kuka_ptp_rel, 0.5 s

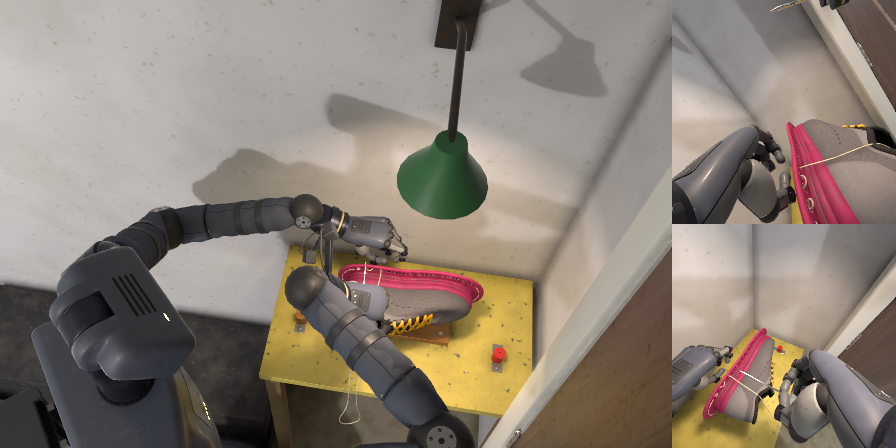R joints 98 15 -87 116 63 -102 144, 471 35 334, 16 36 -92, 79 -61 -10, 0, tips 18 39 106, 20 51 108, 7 44 69, -10 41 62, -21 40 56. L joints 30 39 -32 101 65 -36 -13, 611 131 209, 38 -39 -84, -65 53 -54, 5, tips 17 -33 106, 18 -61 108, 6 -44 74, -10 -40 66, -22 -40 59. Torso joints 767. Base. Camera 119 -448 1487, 28 47 -83, 87 -50 1

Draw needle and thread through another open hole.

R: PTP_REL {A1 -6.99, A2 -7.94, A3 -8.64, A4 -19.85, A5 -1.60, A6 4.57, A7 -12.09}
L: PTP_REL {A1 -0.02, A2 -0.01, A3 -0.01, A4 0.05, A5 -0.10, A6 -0.01, A7 0.07}
L: GRIP(4.8)
